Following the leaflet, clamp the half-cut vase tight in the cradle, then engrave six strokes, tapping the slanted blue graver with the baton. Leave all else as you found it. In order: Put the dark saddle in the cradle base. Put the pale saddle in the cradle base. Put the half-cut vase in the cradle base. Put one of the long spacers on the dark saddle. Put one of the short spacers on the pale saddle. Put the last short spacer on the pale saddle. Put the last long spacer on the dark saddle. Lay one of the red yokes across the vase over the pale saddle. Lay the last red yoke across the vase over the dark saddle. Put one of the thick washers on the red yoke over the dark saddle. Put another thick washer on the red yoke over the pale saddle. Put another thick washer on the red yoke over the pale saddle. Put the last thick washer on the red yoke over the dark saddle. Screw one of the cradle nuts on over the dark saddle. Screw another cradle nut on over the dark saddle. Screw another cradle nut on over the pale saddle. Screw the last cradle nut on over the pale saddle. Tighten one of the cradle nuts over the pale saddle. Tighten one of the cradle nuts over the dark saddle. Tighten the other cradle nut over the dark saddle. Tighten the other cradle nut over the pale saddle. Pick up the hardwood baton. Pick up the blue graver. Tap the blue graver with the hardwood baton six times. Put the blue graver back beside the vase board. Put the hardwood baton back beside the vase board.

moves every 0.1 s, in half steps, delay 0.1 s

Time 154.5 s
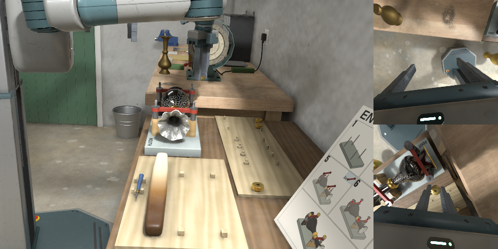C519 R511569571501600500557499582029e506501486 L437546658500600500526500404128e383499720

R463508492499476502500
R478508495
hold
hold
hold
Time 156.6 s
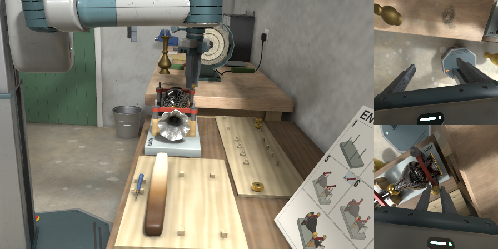C519 R506577570500600500572500570029e507504485 L437546658500600500526500404128e383499720

R499500497500630500500
R499500497500630500500
R499500497500630500500e500496500
R499500497500630500500
R499500497500630500500
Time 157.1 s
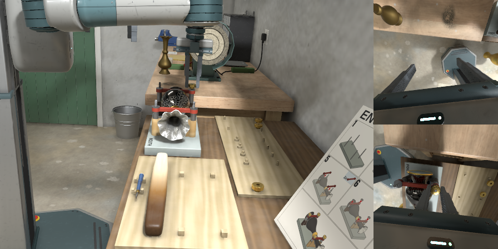C519 R506577570500600500598500480029e507503486 L437546658500600500526500404128e383499720

R497500497500630500500
R497500497500630500500e499490502
R497500497500630500500
R497500497500630500500
R497500497500630500500
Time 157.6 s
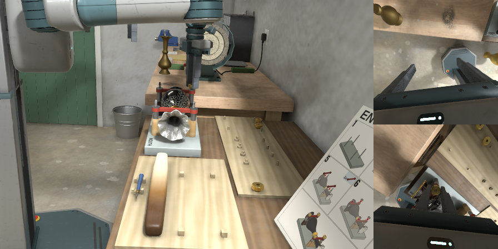C519 R506577570500600500539500408029e507501486 L437546658500600500526500404128e383499720

R497500497502630501500
R497500497502630501500e499492502
R497500497500630500500
R497500497500630500500
R497500497500630500500
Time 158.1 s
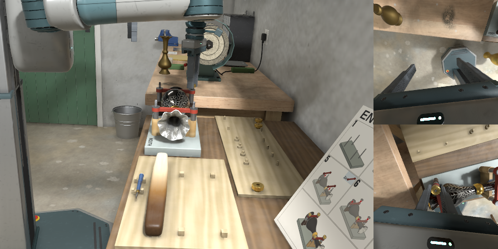C519 R506577570500600500446500416029e506500486 L437546658500600500526500404128e383498720

R497500497500622500500
R497500497500586500500
hold
hold
R497498497500504500500
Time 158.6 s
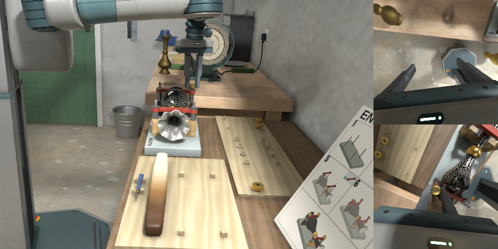C519 R506577570500600500405500468029e506499486 L437546658500600500526500404128e383499720

hold
hold
hold
R497498497500498500510
R497500497500498500508
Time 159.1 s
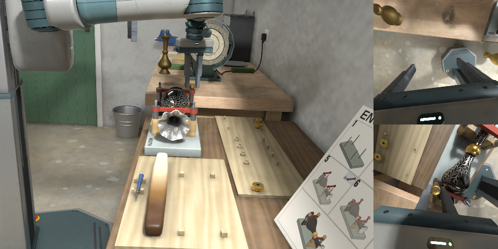C519 R506577570500600500405500469039e506499486 L437546658500600500526500404128e383499720

hold
R501486498
R500466500
R503450499
R504448499502496501512
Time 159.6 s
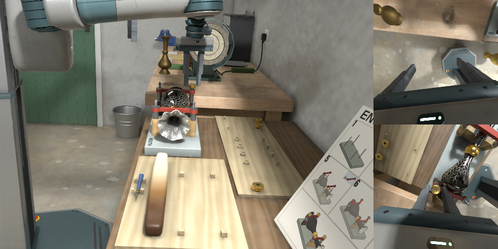C519 R506572570500600500405500468037e506497486 L437546658500600500526500404128e383499720

R513462498502486501500
R523480499500472500500e499490504
R534494500500460500500
R539502502500454500500
R542508501500452500500
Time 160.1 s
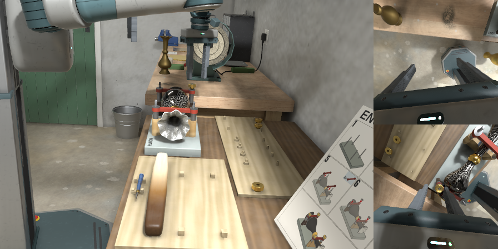C519 R512569571500600500414500449049e506495486 L437546658500600500526500404128e383499720

R544512502501452498500
R546512502501452498500
R544514502501454498500
R540514500500454500500
R538514500500454500500
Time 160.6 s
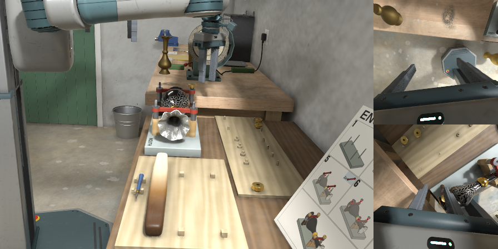C519 R522572572499600500440500420049e506499488 L437546658500600500526500404128e383499720

R537514502501452498500
R537516502501452498500
R537518502501452498500
R538518500501452498500
R538518500501452498500
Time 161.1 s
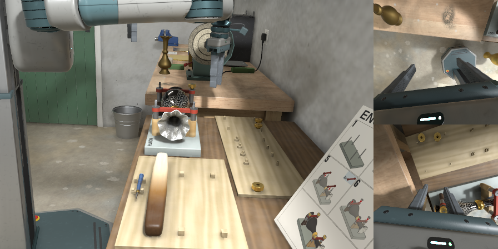C519 R531576572500600500472500404049e507503490 L437546658500600500526500404128e383499720

R540518500501452498500
R540518500500452500500
R540518500500452500500
R539518502501452498500
R539518502501452498500
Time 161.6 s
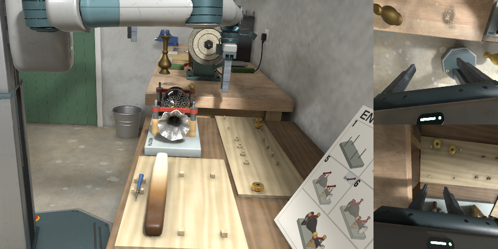C519 R539580573499600500504500400049e508506494 L437546658500600500526500404128e383499720

R539518502501452498500
R540518500501452498500
R540518500501452498500
R537518502500452500500
R537518502500452500500
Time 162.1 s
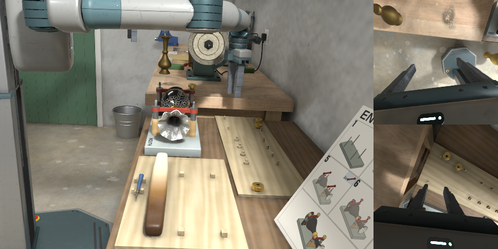C519 R548585574499600500543500410049e508510498 L437546658500600500526500404128e383499720

R540518500501452498500
R540518500501452498500
R540518500501452498500
R540518500501454498500
R539518502501454498500
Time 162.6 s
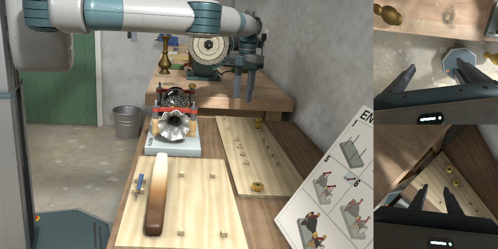C519 R557589574500600500572500431049e508513504 L437546658500600500526500404128e383499720

R537518502501452498500
R535516501500452500500
R535516501500452500500
R534516500500452500500
R534518500501452498500
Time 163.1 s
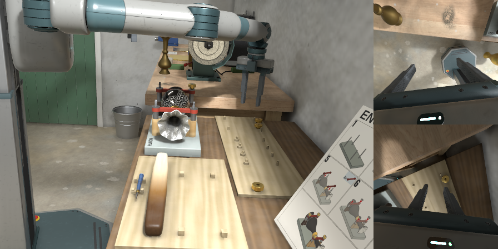C519 R565593575499600500592501461049e507516513 L437546658500600500526500404128e383499720

R538518500501454498500
R537518502501458498500
R534518500501462498500
R523514499501472498500
R511506497501484498500
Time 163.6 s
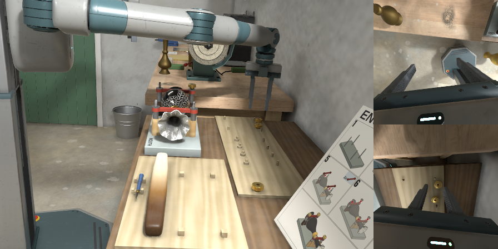C519 R573597576499600500599501488049e505520524 L437546658500600500526500404128e383499720

hold
hold
hold
hold
hold
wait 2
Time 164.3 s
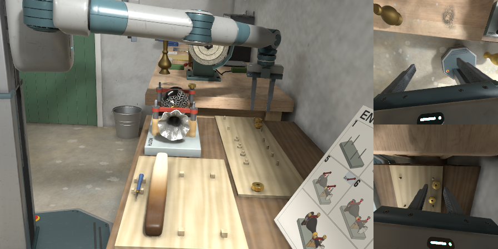C519 R573597576500600500599500489049e505520524 L437546658500600500526500404128e383499720

R496496499
hold
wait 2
R495502496500500500492
R497514495
R497532495
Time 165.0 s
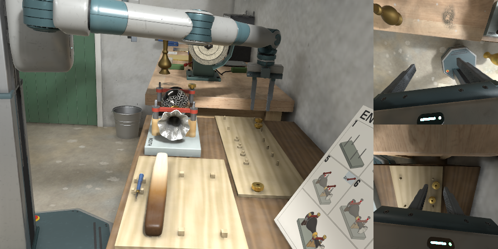C519 R573598576500600500599500489041e505521525 L437546658500600500526500404128e383499720

R497548495
R497554497
R495548496
R497534497
R497520497
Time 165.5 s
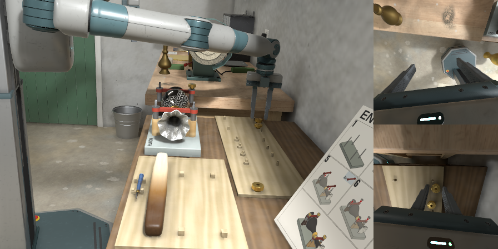C519 R573607576500600500599500489041e503526528 L437546658500600500526500404128e383499720

hold
hold
R495496496500500500460
hold
hold
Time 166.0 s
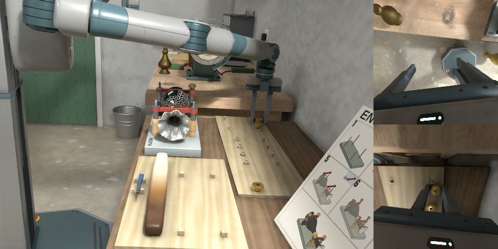C519 R573609576500600500599500489029e502527530 L437546658500600500526500404128e383499720

hold
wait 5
R493496496
hold
hold
hold
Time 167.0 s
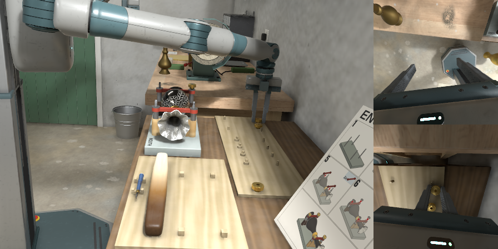C519 R573609576500600500599500489029e503527529 L437546658500600500526500404128e383499720

hold
R495476496
R493454496500498500500
R478434495501490498500
R458428495500480500500
R434428491500470500500
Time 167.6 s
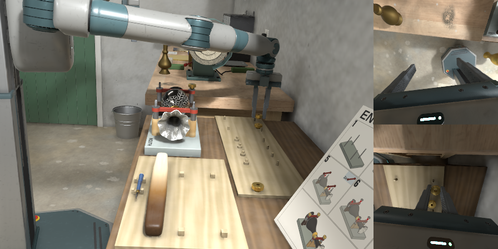C519 R571602576501600500600499492029e506521520 L437546658500600500526500404128e383499720

R413434490501462503500
R403438489501456503500
R398440490501452503500
R397440492499450502500e501458439
R396442491499450502500
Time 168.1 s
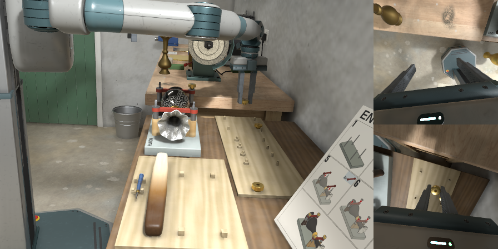C519 R553588574501600500598499522029e508512500 L437546658500600500526500404128e383499720

R396442491499452504500
R396442489499452504500
R397442492499452504500
R397442492499450502500
R396450491499450502500
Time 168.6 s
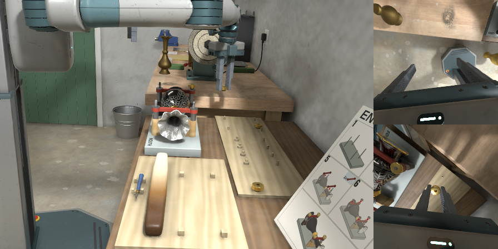C519 R531576573501600500584499555029e507504490 L437546658500600500526500404128e383498720

R394458490499452502500
R389472491499452502500
R387484490499452502500
R385492492499450502500e498490493
R383496491499450502500
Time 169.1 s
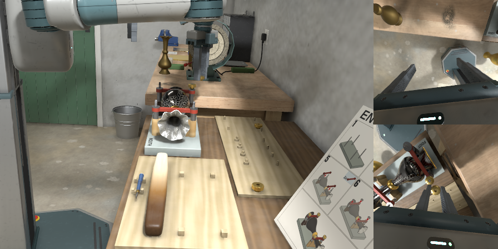C519 R508569571501600500559499581029e506501486 L437546658500600500526500404128e383499720

R383498491499452502500
R383498491499452502500
R389498491499454502500
R399500492499458502500
R422504493499468502500
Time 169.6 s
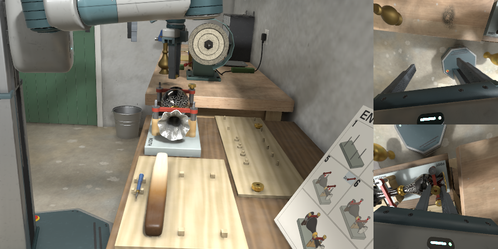C519 R484569570501600500527500596029e507499489 L437546658500600500526500404128e383499720

R447508495499478502500
R470508496501488503500
R486504498
hold
hold
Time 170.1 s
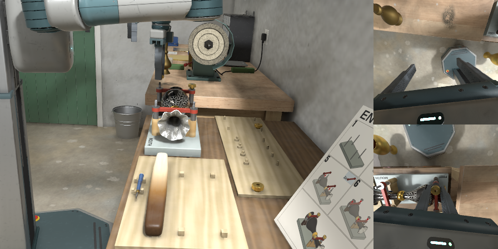C519 R475570569500600500514500599029e507501490 L437546658500600500526500404128e383499720

hold
hold
R501500498
R503500499
hold
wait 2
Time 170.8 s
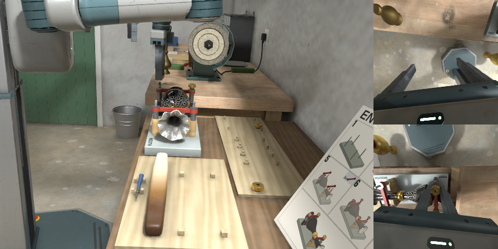C519 R476571570500600500514500599029e507501490 L437546658500600500526500404128e383499720

R499504497
R496510499
R496514499
R496514499
R499514497
R499516497
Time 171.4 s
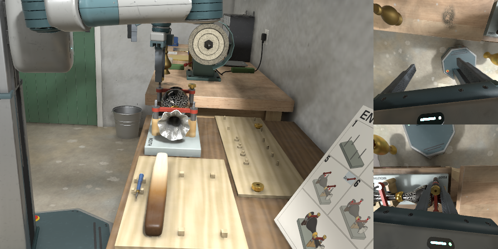C519 R476573570500600500514500599029e507503491 L437546658500600500526500404128e383499720

R499520497
R499520497e501512504
R499514497e501504503 Le505500497
hold
R497502497500500500500
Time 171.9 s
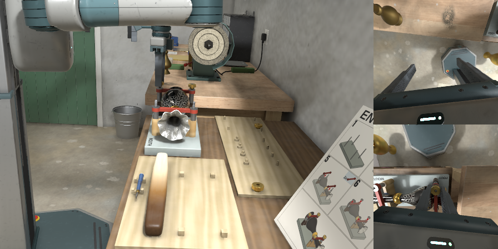C519 R476577570500600500514500599029e507505491 L437546658500600500526500404128e383499720

hold
hold
hold
hold
hold
R499500497500542500500
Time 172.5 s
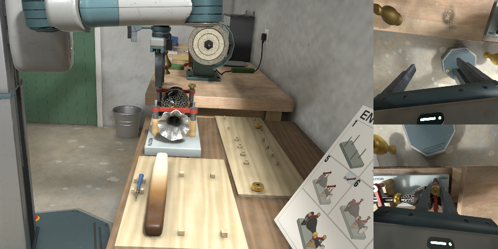C519 R476577570500600500514500599029e507504491 L437546658500600500526500404128e383499720

R498500499500586500500
R498500499500618500500
R498500499500628500500e500494500
R498500499500630500500
R499498497500630500500
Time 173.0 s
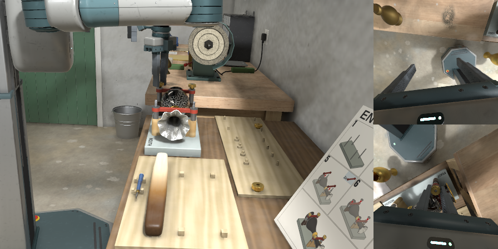C519 R476577570500600500579500561029e507504492 L437546658500600500526500404128e383499720

R499498497500632500500
R499498497502630501500
R499500497502630501500e499492497
R499500497502630501500
R499500497500630500500
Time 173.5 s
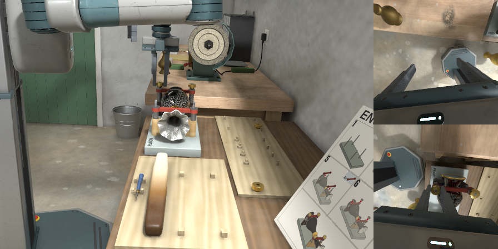C519 R476577570500600500598500478029e507502491 L437546658500600500526500404128e383499720

R499500497500630500500
R499500497500630500500
R499498497502630501500
R499498497502630501500e499492497
R499498497500630500500
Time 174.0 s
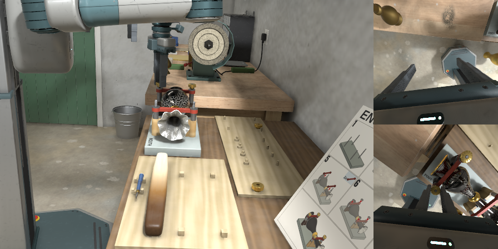C519 R476577570500600500528500404029e507501491 L437546658500600500526500404128e383499720

R499500497502630501500
R497500497502630501500
R497500497502628501500
R497500497500622500500e501490498
R497498497500586500500
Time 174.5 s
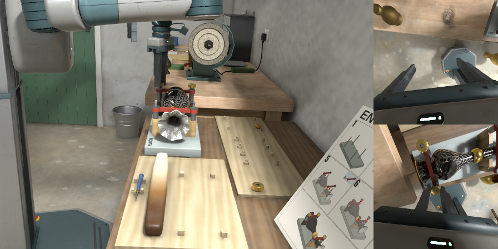C519 R476577570500600500445500417029e507500491 L437546658500600500526500404128e383499720

R499498497500546500500
hold
hold
hold
R499500497500500500510
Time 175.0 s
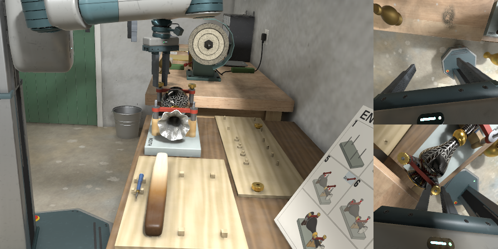C519 R476577569500600500423500436029e507499491 L437546658500600500526500404128e383499720

R499500497500500500508
hold
hold
R499494497
R499478497
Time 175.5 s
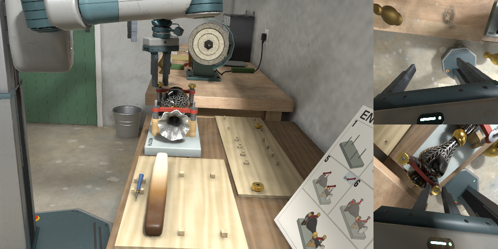C519 R476577569500600500423500436037e507499491 L437546658500600500526500404128e383499720

R501460498
R509448497500494500500
R525448495500486500512
R549466493500476500500
R573484490500466500500
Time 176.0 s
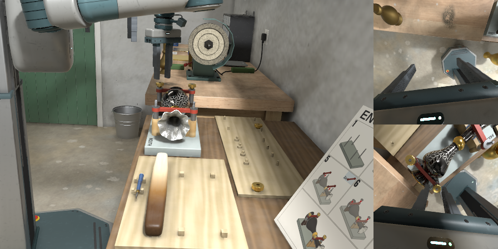C519 R480568569500600500428500431049e506494489 L437546658500600500526500404128e383499720

R586500488500458500500
R592504488500456500500
R592506488501454498500
R592506488501454498500
R592506488501454498500
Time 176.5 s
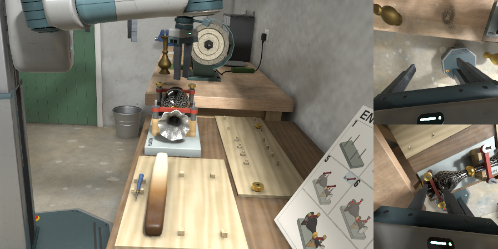C519 R500569567499600500454499411049e506498483 L437546658500600500526500404128e383499720

R592506488501456498500
R592508488501456498500
R590512488501456498500e501510498
R588518487501454498500
R586524488501454498500
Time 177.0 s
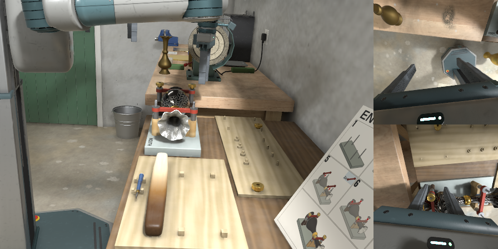C519 R522572565499600500489500401049e506501481 L437546658500600500526500404128e383499720

R583532489501454498500
R583538489501454498500
R582540489501454498500
R581542491501456498500
R581542491501456498500
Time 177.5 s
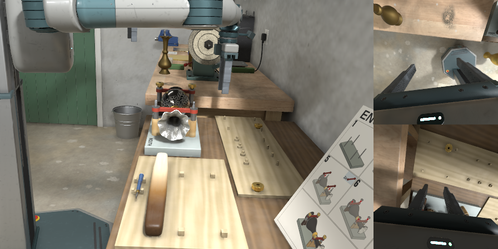C519 R538580563499600500520500402049e507507484 L437546658500600500526500404128e383499720

R581544491501456498500
R582542489501454498500
R581542491501454498500
R579542490501454498500
R575540491501456498500
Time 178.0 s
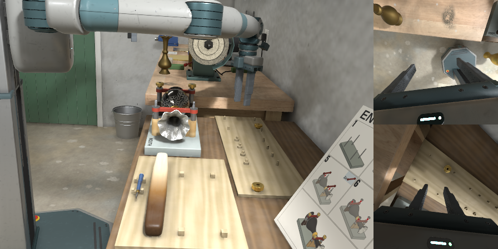C519 R556589561499600499551500414049e508514492 L437546658500600500526500404128e383499720

R570538491501460498500
R563534493501464496500
R549528493501472496500
R533520494501480498500
R518508495
